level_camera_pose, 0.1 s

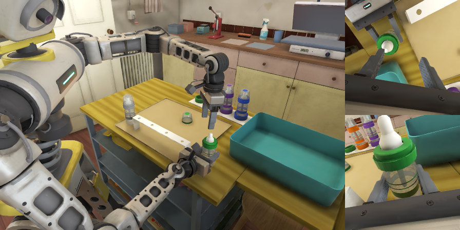R 132 549 616, 67 18 72, 73 0 -68, 50. L 120 424 647, -6 100 -1, -16 0 99, 68. Base. Camera 603, -1 53 85, 100 2 0
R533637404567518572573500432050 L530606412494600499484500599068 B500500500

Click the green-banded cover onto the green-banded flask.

R533637404567519572573500432040 L528609421489599497470500595068
